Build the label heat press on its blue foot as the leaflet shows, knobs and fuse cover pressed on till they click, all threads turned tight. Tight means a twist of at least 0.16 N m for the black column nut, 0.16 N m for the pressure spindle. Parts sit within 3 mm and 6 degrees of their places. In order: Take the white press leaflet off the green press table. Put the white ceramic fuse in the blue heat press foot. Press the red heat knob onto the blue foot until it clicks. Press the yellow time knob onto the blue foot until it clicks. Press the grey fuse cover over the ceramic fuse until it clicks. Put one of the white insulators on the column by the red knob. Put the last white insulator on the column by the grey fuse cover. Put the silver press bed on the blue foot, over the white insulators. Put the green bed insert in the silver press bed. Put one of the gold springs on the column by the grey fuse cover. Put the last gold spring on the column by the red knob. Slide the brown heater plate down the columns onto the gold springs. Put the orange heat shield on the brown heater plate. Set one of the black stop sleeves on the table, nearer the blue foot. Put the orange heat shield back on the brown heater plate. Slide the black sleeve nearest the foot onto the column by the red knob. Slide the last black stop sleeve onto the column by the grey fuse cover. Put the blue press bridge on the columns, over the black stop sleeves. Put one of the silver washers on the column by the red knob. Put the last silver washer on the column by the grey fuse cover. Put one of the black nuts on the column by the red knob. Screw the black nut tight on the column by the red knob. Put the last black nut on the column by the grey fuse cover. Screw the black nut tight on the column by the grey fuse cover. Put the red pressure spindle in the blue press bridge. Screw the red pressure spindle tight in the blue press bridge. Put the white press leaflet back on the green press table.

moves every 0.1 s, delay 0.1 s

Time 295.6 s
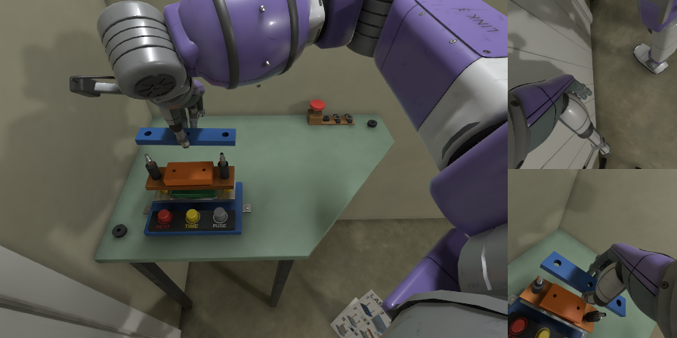C550 R467576333500600500499500600031t515522624i524567625m506567626r490543556e541523331 L451727156522576439551438441096t515512623i521394624m504394625r487393622e464602167 E464550

R496505488
Rt501525493m499487494
R500498500
hold
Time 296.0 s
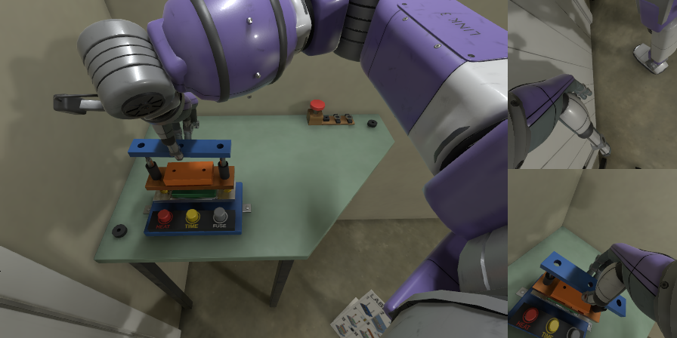C550 R466578329500600500499500600031t515522624i524567625m506567626r490543556e536524331 L451727156522576440551438441096t515512623i521394624m504394625r487393622e464602166 E464550

Rt501527492i498488497m499486494
R500500500500499499500i498488496
R500503500501499498500t501528491
R500506500m500486494e495500499
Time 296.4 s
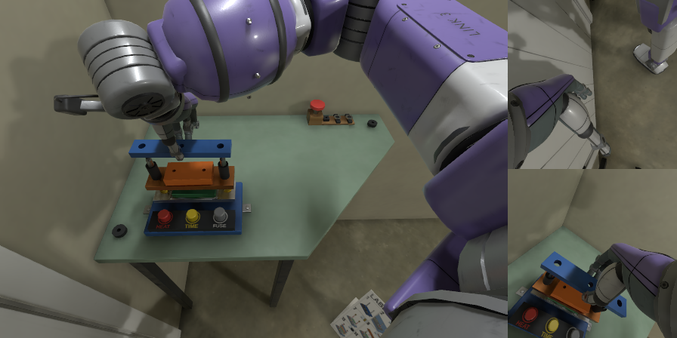C550 R466579329501600500498500600030t515522624i523567625m505567626r490543556e536524331 L451727156522576439551438441096t515512623i521394624m504394625r487393622e464602166 E464550

R500508500t502529491m500485494e499500500
R500508500t502530490i499487496m500484493
R500508500i499486496
R500508500i499487496
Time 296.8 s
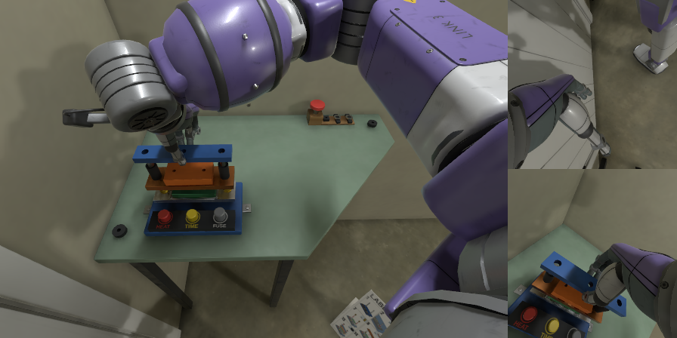C550 R466583329502600501498499600030t515522624i524567625m506567626r490543556e535525330 L450727156522576439551438441096t515512623i521394624m504394625r487393622e464602167 E464550

R500509499t502529491m499485493
R500508499t502528491i498488496
R500508500t502527492i498488497m499486494
R500504500t501526492i499489497
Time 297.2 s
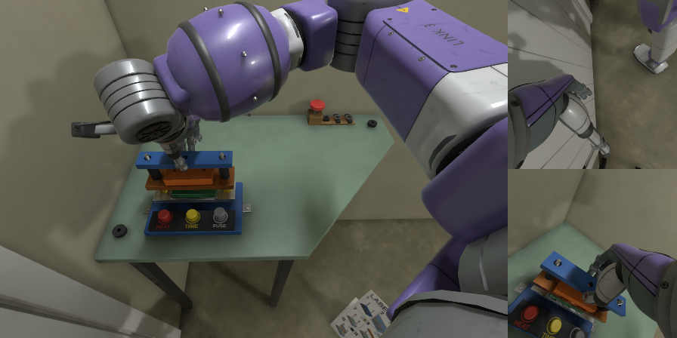C550 R466588329502600501498500600030t515522624i523567625m506567626r490543556e535528331 L451727156522576439551438441096t515512623i521394624m504394625r487393622e464602167 E464550

Ri499489497
Rt501525493
hold
R500500500t501519495i499492498m500490496
Rt500507499i500497500m500496499
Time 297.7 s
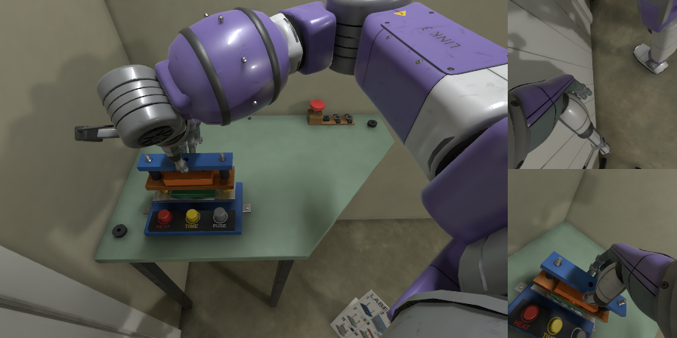C550 R465589329502600501498499600031t515522624i524567625m506567626r490543556e535529331 L451727156522576439551438441096t515512623i521394624m504394625r487393622e464602167 E464550

Rt500499500i500501500m500501500
Rt500499500i500501500m500501500
Rt500499500i500502500m500502500
Rt500498500i500502500m500502500
Rt500495500i500505500m500506500r500499502
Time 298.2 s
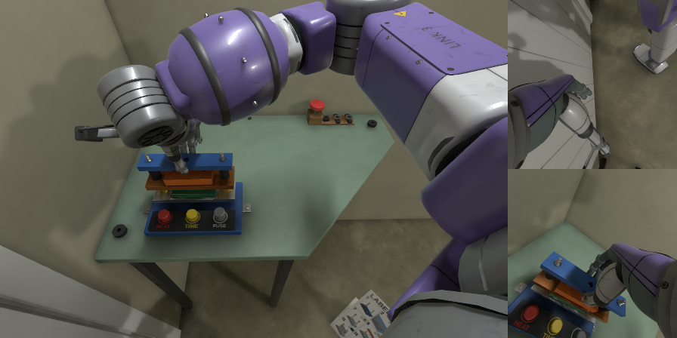C550 R465589329502600501498499600036t515519625i524570626m506570626r490543556e535529331 L451727156522576439551438441096t515512623i521394624m504394625r487393622e464602167 E464550

Rt500493500i500509500m500510500r500499505
Rt500495500r500499505
Rt500498500m500504499r500499506
Rm500501499r500499505
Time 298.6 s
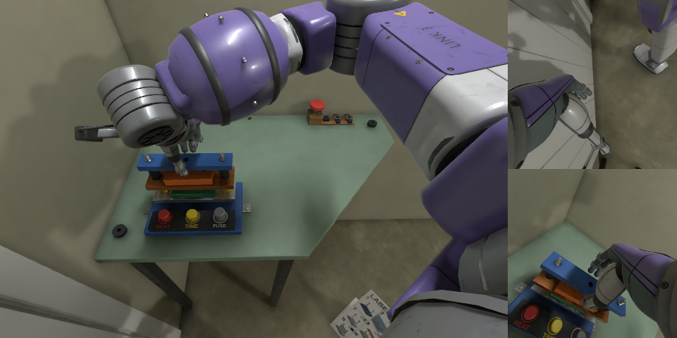C550 R465589329502600501498499600051t515513625i524579626m506579626r490541561e535529331 L450727156522576440551438441096t515512623i521394624m504394625r487393622e464602167 E464550

Rr500499504
Rt500501500
Rr500500501
Rr500500501
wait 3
R500498500
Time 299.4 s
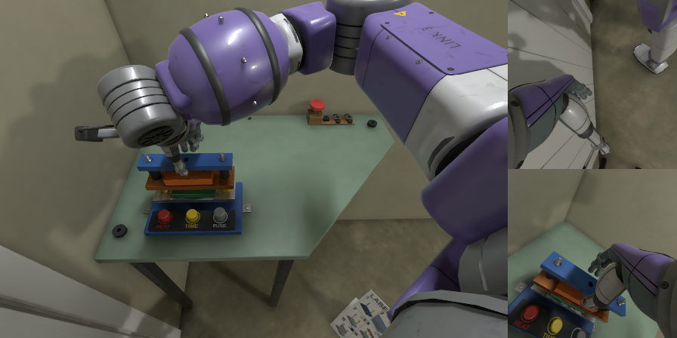C550 R465589329502600501498499600050t515514625i524579626m506580625r490540566e535529331 L451727156522576440551438441096t515512623i521394624m504394625r487393622e464602167 E464550

R500491500
R500483503
R502474512
R504470522e514482500
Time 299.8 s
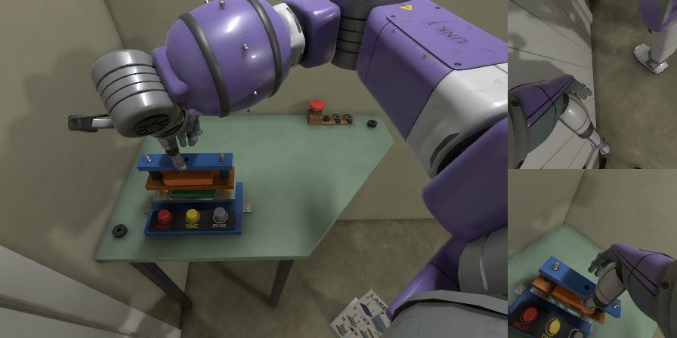C550 R466582331502600501498499600050t515514625i524579626m506580625r490540566e536526331 L451727156522576440551438441096t515512623i521394624m504394625r487393622e464602167 E464550

R504475528
R504484527
R503494521
R502501514
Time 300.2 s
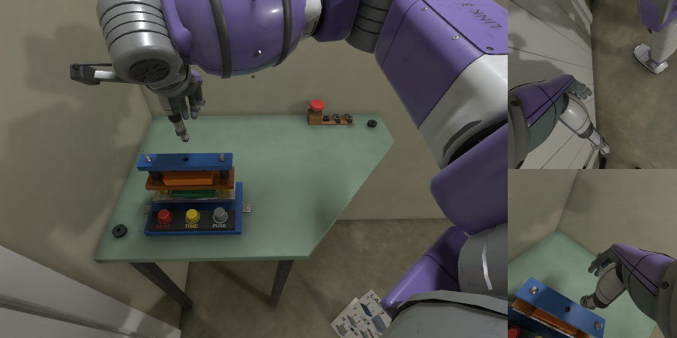C550 R467574341502600500498500600050t515514625i524579626m506580625r490540566e541522331 L451727156522576440551438441096t515512623i521394624m504394625r487393622e464602167 E464550

R501504506
hold
hold
R500500500
B500500499
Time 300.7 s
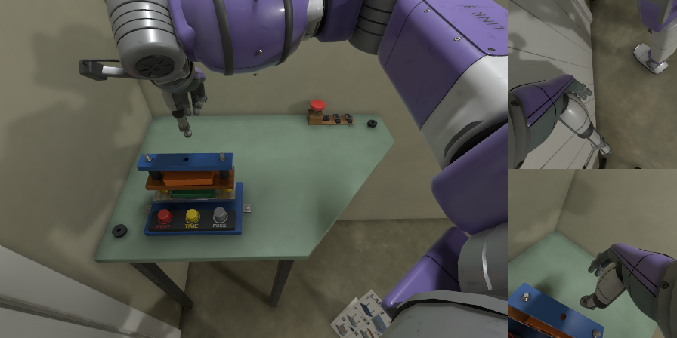C550 R468575343502600500498500600050t515514625i524579626m506580625r490540566e542522331 L450727156522576440551438441096t515512623i521394624m504394625r487393622e464602167 E464550

B499498489
B497495472
B496492455
B495491448
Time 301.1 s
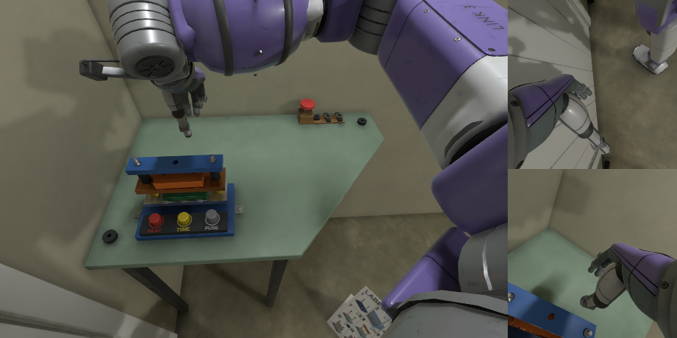C550 R468575343502600501498499600050t515514625i524579626m506580625r490540566e542522331 L451727156522576440551438441096t515512623i521394624m504394625r487393622e464602167 E464550

B495492453
B496494466
hold
hold
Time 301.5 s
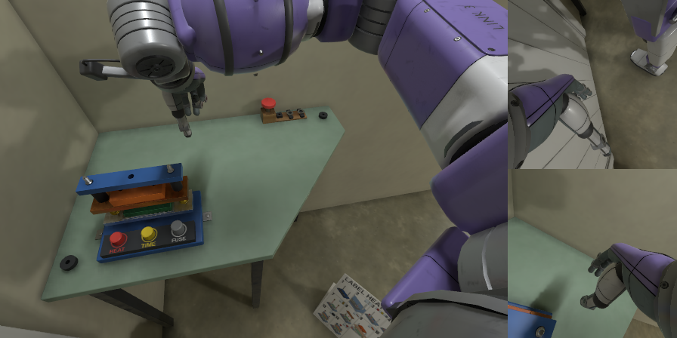C550 R467575343502600501498500600050t515514625i524579626m506580625r490540566e541522331 L450727156522576440551438441096t515512623i521394624m504394625r487393622e464602166 E464550

hold
hold
hold
hold
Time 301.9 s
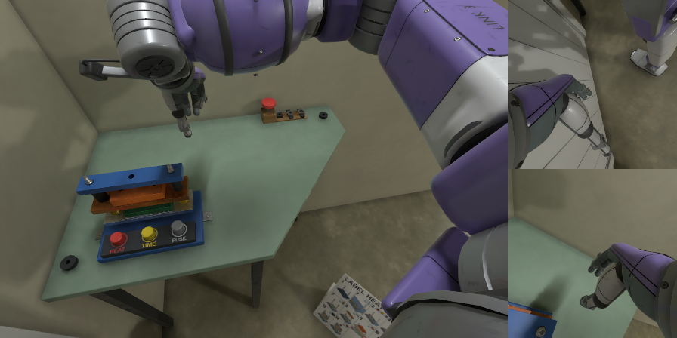C550 R468575343502600501498500600050t515514625i524579626m506580625r490540566e542522331 L450727156522576440551438441096t515512623i521394624m504394625r487393622e464602167 E464550

E511500
E535500
E565500
E585500
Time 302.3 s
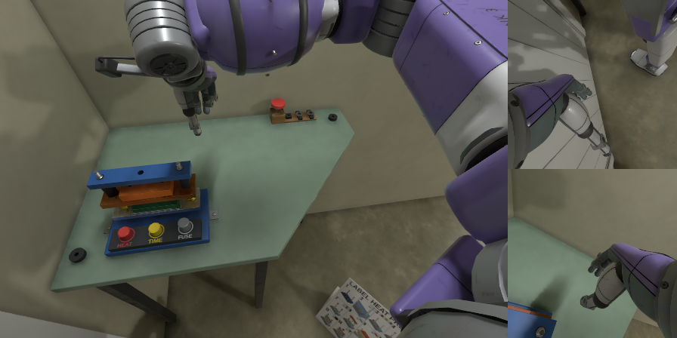C550 R476575345502600500505500600050t515514625i524579626m506580625r490540566e549522327 L445727160518576438547438437096t515512623i521394624m504394625r487393622e459602169 E468550

E584500
E560500
hold
hold
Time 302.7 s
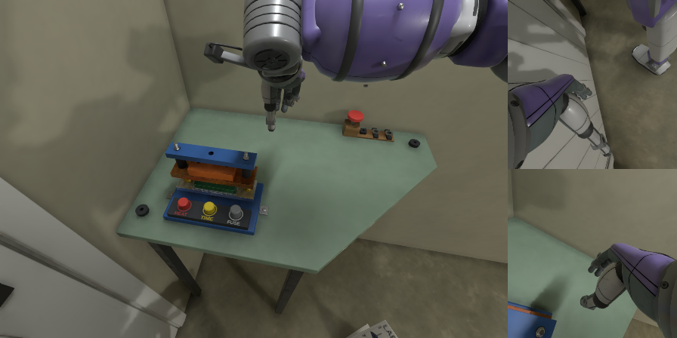C550 R514575347502600500536500593050t515514625i524579626m506580625r490540566e578522307 L426727181497576436525438425096t515512623i521394624m504394625r487393622e443602185 E487550

hold
hold
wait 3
Rt500498500i499503500m500497499
Rt500491501i497511501m499484491
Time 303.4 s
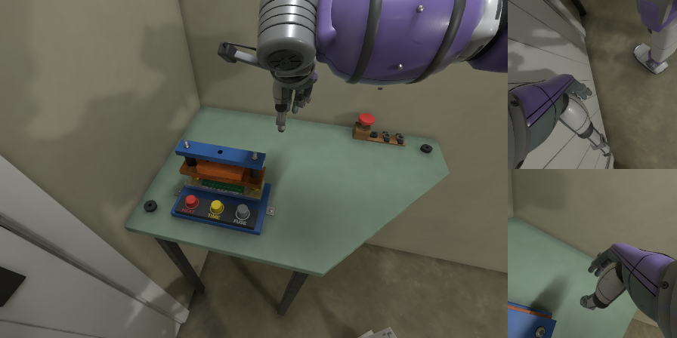C550 R517575347502600500539500592051t515514625i524580626m506579625r490540566e580522305 L425727183496576436523438425096t515512623i521394624m504394625r487393622e441602187 E488550

Rt501482500i495520500m499469474
Rt500478499i494520499m500469457
Rt500483498i494515497m501482465
Rt500490498m501495477
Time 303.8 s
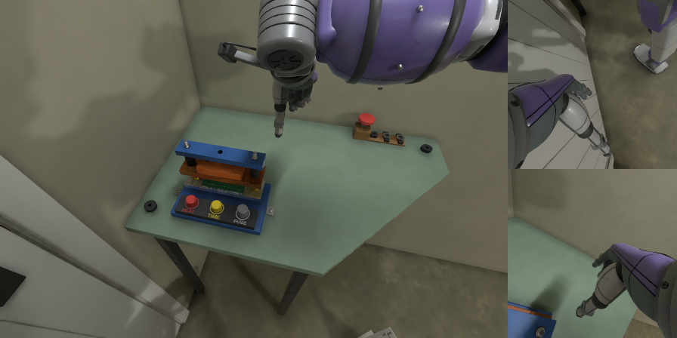C550 R517575347502600500539500592067t515491624i517603625m506544584r490540566e580522305 L425727183496576436523438425096t515512623i521394624m504394625r487393622e441602187 E488550

hold
Rm500500495
R501500500t500501501i500498501
R517502505501504502500t500507502i500493502
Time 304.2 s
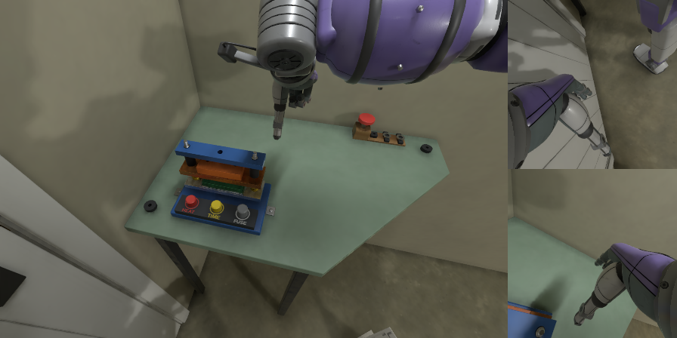C550 R517575347502600500539500592072t515488623i515605624m506544574r490540566e580522304 L425727183496576436523438425096t515512623i521394624m504394625r487393622e441602187 E488550

R536505512502509504500t500511501i500489501
R548509516502511505500t500512501i500488501
R548513516502510505500t500510500i500489500e533507480
R547517516503509504500t500509500i500488500
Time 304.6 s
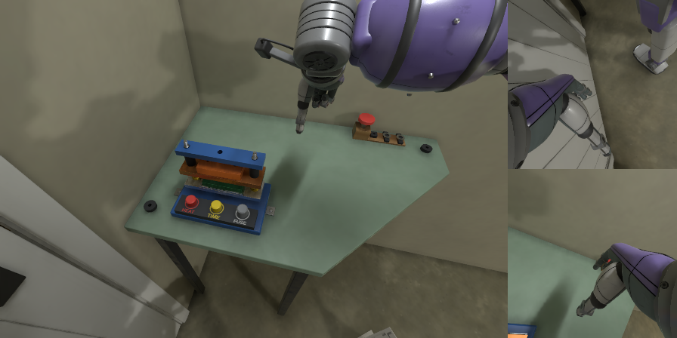C550 R535579353495600503551500586051t515501625i515591626m506544574r490540566e593525298 L425727182496576436523438425096t515512623i521394624m504394625r487393622e441602187 E488550

R545518515503509504500t500510500i500489500
R546521515502509503500t500511500i500489500
R547522515503508503500t500510500i500489500
R545522514503508503500t500509500i500495500e519507482
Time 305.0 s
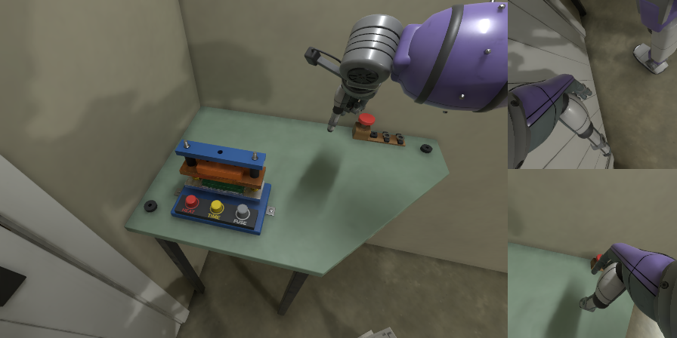C550 R551586358492599506561500580034t515512625i515578626m506544574r490540566e600529292 L425727183496576436523438425096t515512623i521394624m504394625r487393622e441602187 E488550

R546523514503508503500t500509500i500495500e515506484
R545523515503508503500t500504499i500491499r500500499e512507487
R543524515503507503500t500499500i499498500r500499500e510507488
R543524514503507503500t500502500i500498500r500500501e508508490
